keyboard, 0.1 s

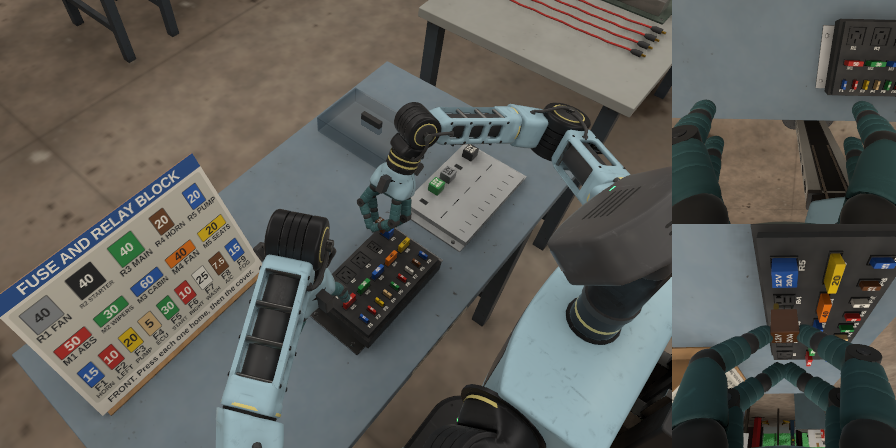R 69 895 631, -30 89 -34, 75 0 -67, 17, tips 18 -16 130, 19 17 131, -19 5 127, -19 -5 127. L -56 773 366, 0 100 0, 66 0 75, 112, tips 19 66 131, 19 -66 131, -19 -66 131, -19 66 131. Base. Camera 1026, -1 82 58, 100 2 0

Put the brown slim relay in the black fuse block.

R> a2 f5 s2 x15
